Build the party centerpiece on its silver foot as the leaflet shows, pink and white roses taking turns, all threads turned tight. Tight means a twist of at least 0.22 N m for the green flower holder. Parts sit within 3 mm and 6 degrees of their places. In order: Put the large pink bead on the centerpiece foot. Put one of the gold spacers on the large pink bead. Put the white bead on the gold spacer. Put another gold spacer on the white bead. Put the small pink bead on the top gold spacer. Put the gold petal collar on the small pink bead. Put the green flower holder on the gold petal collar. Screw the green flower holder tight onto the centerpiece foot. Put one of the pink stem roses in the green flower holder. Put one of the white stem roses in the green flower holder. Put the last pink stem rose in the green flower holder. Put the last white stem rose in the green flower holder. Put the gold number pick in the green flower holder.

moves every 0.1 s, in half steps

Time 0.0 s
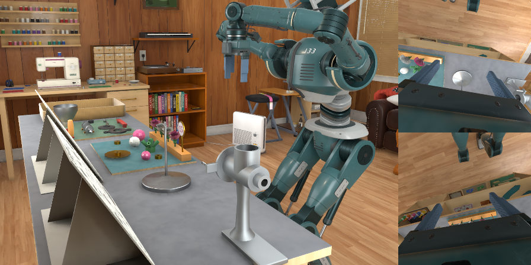C514 R540536663500600500537500407110e532494736 L527534575499600500537500407110e593490539

hold
B502501501
B506505502
B512511504
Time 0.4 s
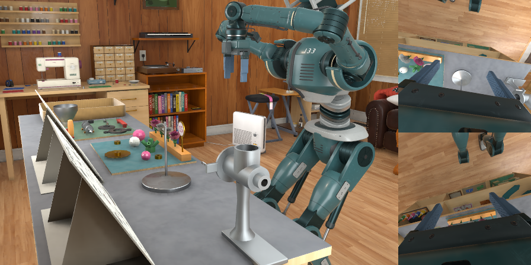C514 R539536661500600500537500407110e531494735 L527534573499600500538500407110e593490538

B518517507
B523521509
B528525511
B532529512
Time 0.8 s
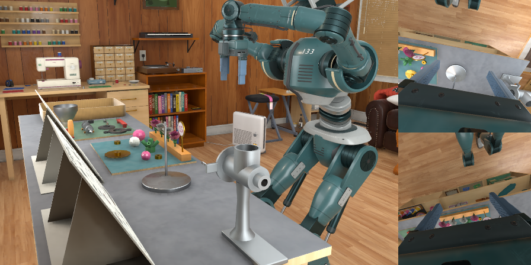C514 R532536645500600500540500408110e523494721 L523534557499600500540500408110e590490525

B536533514
B538535515
B540537515
B541537515
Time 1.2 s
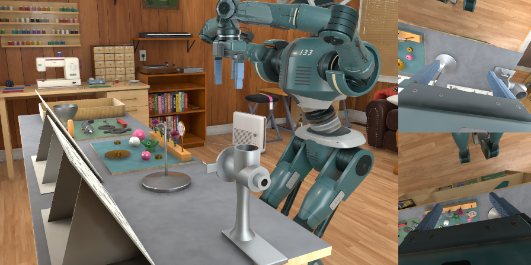C514 R523536620500600500544500410110e511494696 L518534532499600500544500410110e586490504

B540537516
B539536516
B537534515
B534531513
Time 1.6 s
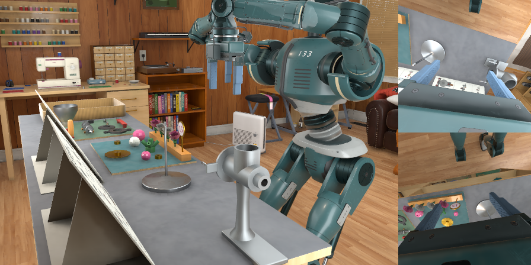C514 R515536595500600501548500412110e499494670 L514534506499600500548501413110e583490481

B531528512
B527525510
B522520508
B516515506
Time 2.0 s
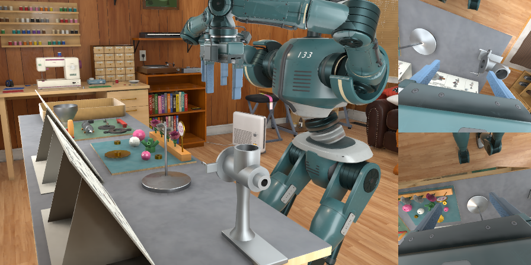C514 R510536578500600501551501414110e492494651 L511534489499600500551501414110e582490465

B511510504
hold
hold
hold
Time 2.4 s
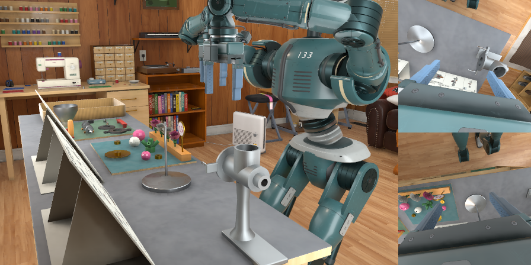C514 R509536575500600501551500414110e490494646 L511534487499600500551500414110e581490461

hold
hold
hold
hold
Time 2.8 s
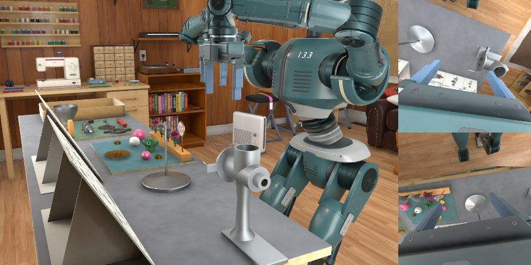C514 R509536575500600500551500414110e490494647 L511534487499600500551500414110e581490462

R482500512500514500464 L520496496
R458500523502532498500 L543492489498500502500
R432508538501560496500 L570494482497500505500
R414518550501586494500 L589500478497500507500
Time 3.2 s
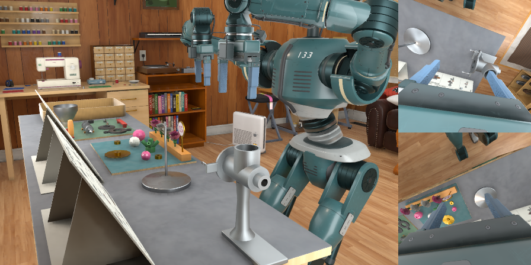C514 R499537582503600501520500402086e491497653 L522533484497600498551500414110e590491457

R411522553500600492500e521532561 L601508475495500507500
R415524552500606492500e521530555 L603512475495500507500
R421524551499610494500e522528549 L605514472495500507500
R426526548497612495500 L605516472493500507500
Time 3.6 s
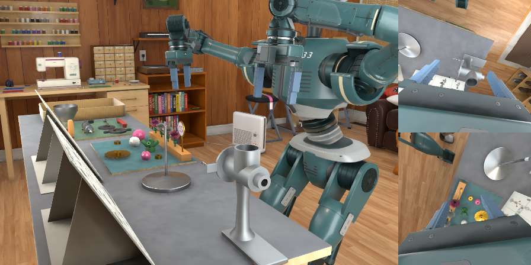C514 R481542593508600495443500418074e496504665 L544535478490599494551500414110e613496450

R432524547495612495500 L605518474493500507500
R438522545493610497500 L603520475495500507500
R438524545493612497500 L603524473495500507500
R440524545492612500500 L597526476497500505500
